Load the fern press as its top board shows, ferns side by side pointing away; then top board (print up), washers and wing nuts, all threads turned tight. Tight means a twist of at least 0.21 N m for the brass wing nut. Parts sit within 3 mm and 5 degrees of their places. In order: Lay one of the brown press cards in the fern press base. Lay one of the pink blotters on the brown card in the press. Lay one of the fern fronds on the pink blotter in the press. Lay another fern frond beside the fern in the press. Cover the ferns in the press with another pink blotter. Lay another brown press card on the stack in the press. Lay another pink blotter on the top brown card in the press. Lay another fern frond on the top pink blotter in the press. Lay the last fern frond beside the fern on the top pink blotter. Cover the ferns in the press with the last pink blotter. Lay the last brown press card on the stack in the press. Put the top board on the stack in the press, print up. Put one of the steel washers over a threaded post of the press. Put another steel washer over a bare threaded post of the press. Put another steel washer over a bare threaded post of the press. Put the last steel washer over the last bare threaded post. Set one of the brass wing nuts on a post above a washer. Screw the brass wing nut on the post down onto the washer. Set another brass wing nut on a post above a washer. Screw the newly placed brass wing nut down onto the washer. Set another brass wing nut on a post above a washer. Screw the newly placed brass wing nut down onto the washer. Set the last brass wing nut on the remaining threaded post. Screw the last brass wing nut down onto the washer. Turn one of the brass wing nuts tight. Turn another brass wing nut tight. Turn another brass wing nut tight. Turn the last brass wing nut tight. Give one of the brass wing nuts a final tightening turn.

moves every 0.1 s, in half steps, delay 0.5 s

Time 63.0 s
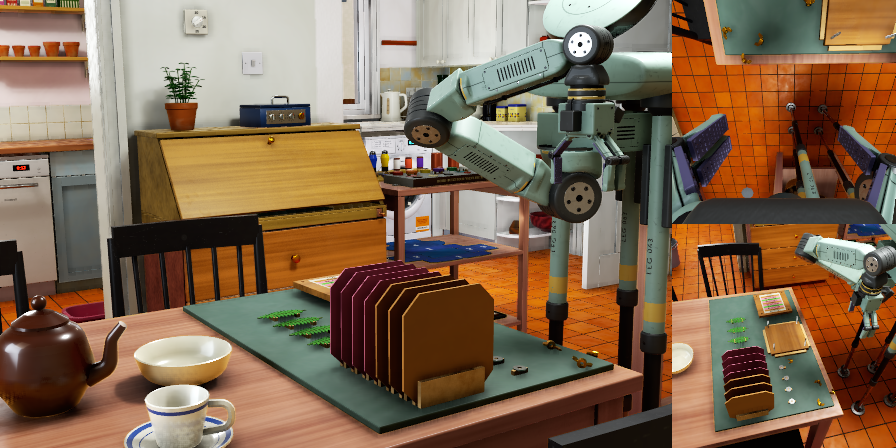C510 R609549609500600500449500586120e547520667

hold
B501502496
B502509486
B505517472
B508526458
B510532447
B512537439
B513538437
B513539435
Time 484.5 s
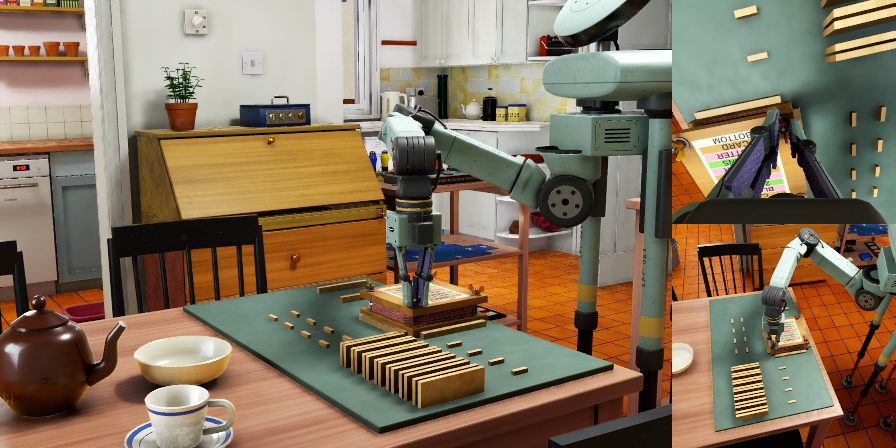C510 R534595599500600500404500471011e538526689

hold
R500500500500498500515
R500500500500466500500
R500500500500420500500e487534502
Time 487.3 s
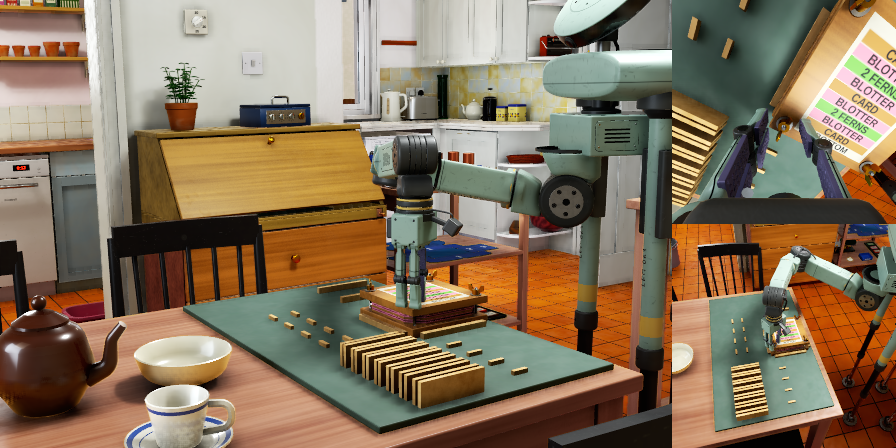C510 R534594599500600500539500592038e532547689

R499500498501380502500
R499500498500382500500
R502500499500412500500
R500500500500458500500
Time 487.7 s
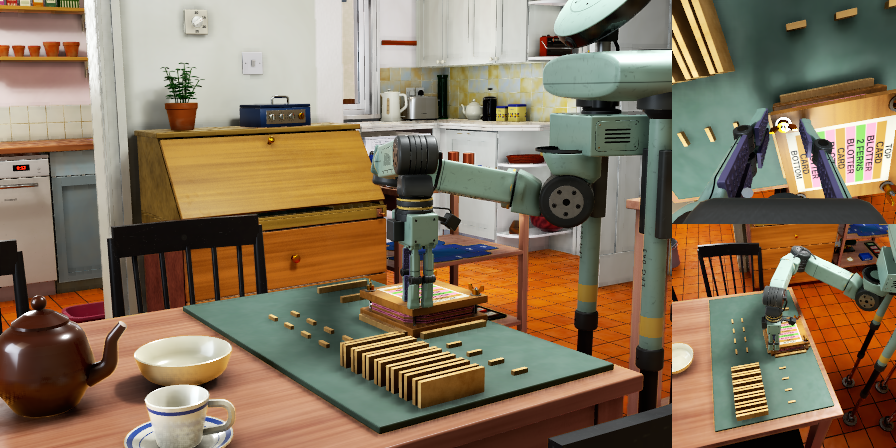C510 R534594599500600500456500590038e532547689

hold
hold
R500500500500500500483
hold
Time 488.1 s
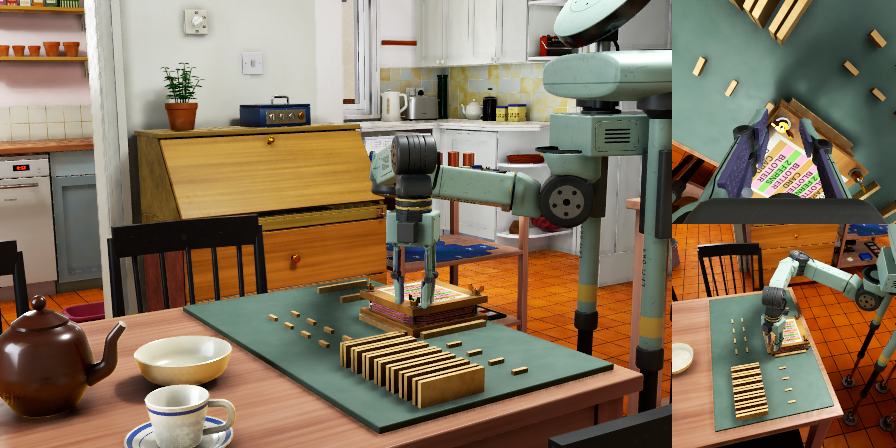C510 R533594599500600500404500527038e531552688

hold
hold
R500500500500502500477
R500500500500534500500
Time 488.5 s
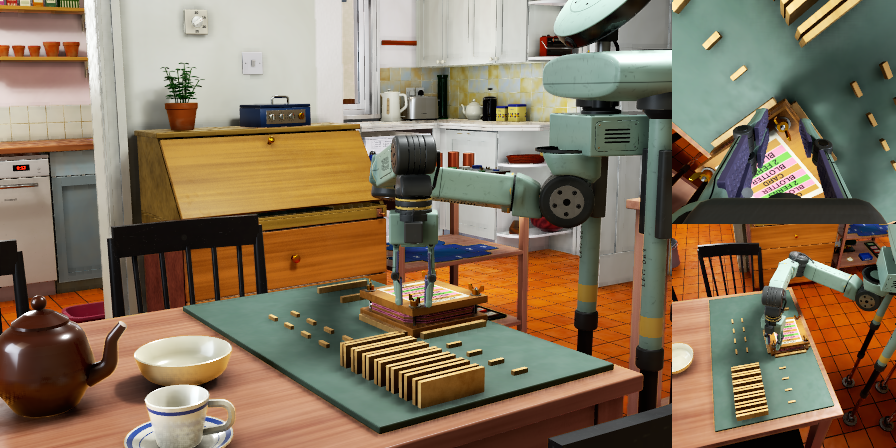C510 R533594599500600500400500508038e531553687

R500500500500580500500e506466508
R498500501500614500500e511442512
R500500500500624500500
R501500502500622500500
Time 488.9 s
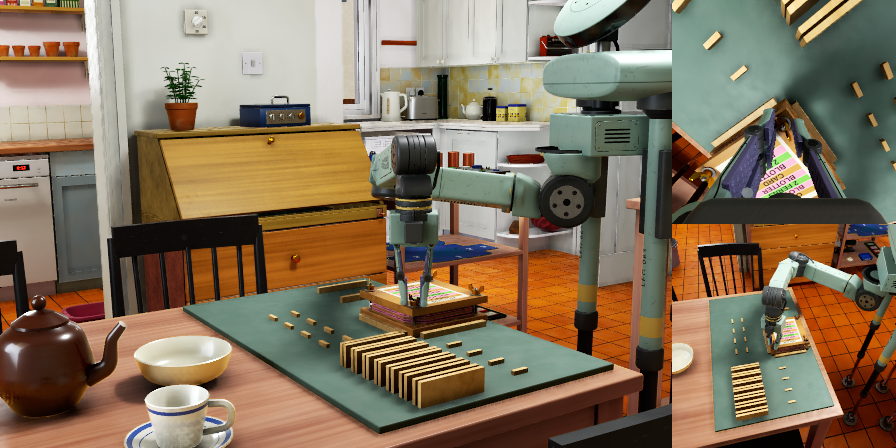C510 R534594599500600500400500508021e531553687

R501500502500624500500
R501500502500624500500
R500500500499624498500e506482505
R500500500497602500500
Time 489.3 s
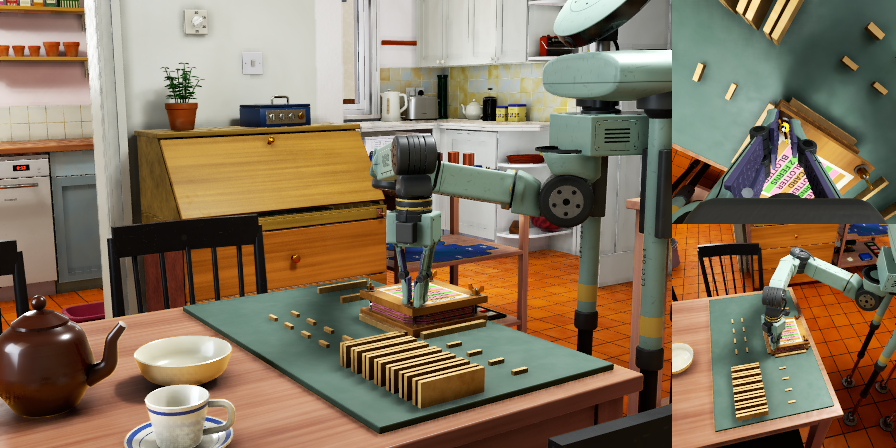C510 R534594599500600500415500552012e532547689

R500500500498572501500
R500500500498550501500
R500500500498544501500
R500500500500492500500
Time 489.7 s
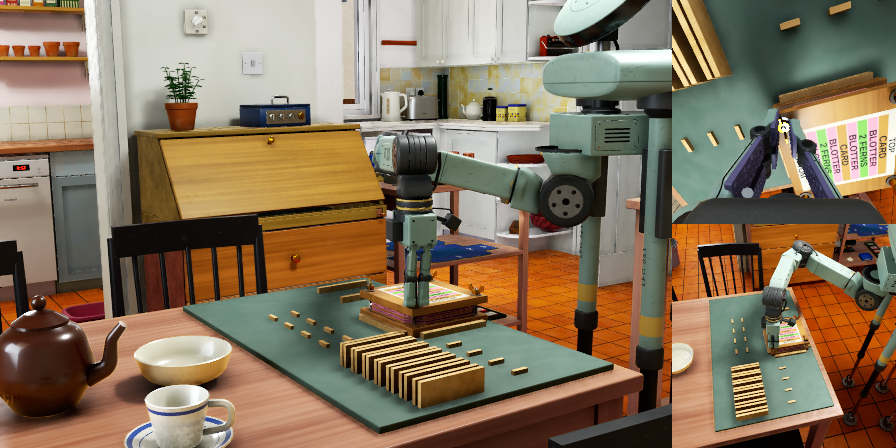C510 R534594599500600500483500599011e533540689

hold
hold
hold
hold
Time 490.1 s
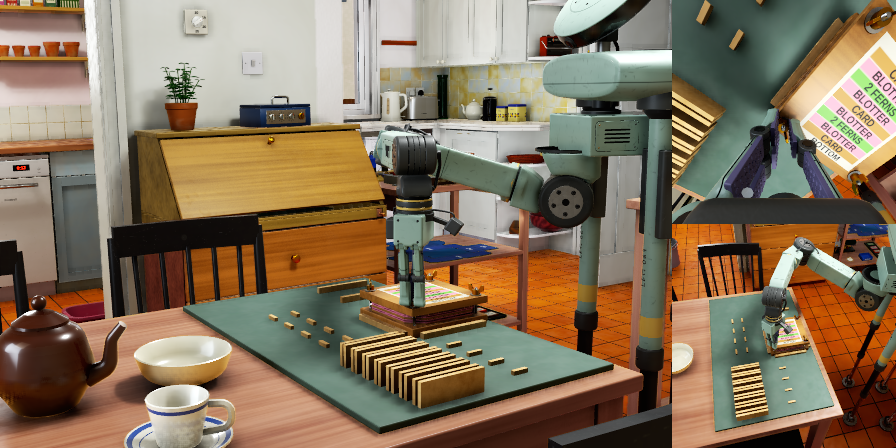C510 R534594599500600500537500593011e534537690

R500500500500498500519
hold
hold
hold
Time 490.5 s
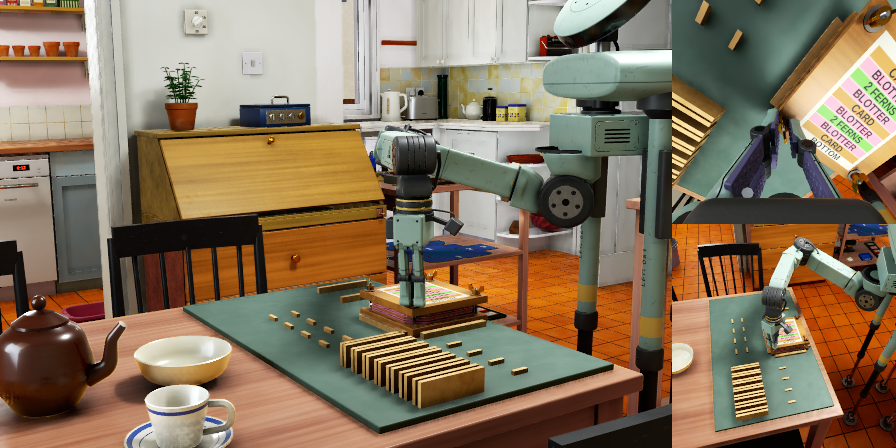C510 R534594599500600501534499594011e534537689

hold
hold
hold
hold
